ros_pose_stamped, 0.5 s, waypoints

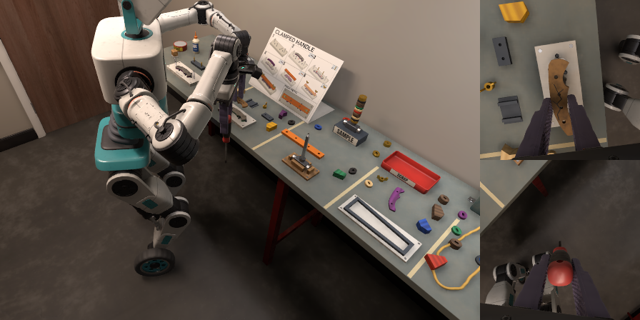R 315 -299 250, 0 0 -100, -42 -91 0, 33. L 439 76 103, 0 0 -100, -89 -46 0, 25. Base. Camera 157 -1097 889, 18 69 -70, 98 -21 5
right_pose: {position: {x: 0.3148, y: -0.2993, z: 0.2498}, orientation: {x: 0.976, y: -0.217, z: 0.001, w: 0.002}}
right_gripper: {position: 0.0327}
left_pose: {position: {x: 0.4387, y: 0.0762, z: 0.1030}, orientation: {x: -0.854, y: 0.520, z: 0.001, w: 0.002}}
left_gripper: {position: 0.0248}
base: {forward: 0.0000, left: 0.0000, turn_left: 0.000}

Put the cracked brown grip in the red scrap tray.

right_pose: {position: {x: 0.3141, y: -0.2997, z: 0.2499}, orientation: {x: 0.976, y: -0.217, z: 0.001, w: 0.002}}
right_gripper: {position: 0.0000}
left_pose: {position: {x: 0.4386, y: 0.0761, z: 0.1029}, orientation: {x: -0.854, y: 0.520, z: 0.001, w: 0.002}}
left_gripper: {position: 0.0191}
base: {forward: 0.0000, left: 0.0000, turn_left: -0.114}
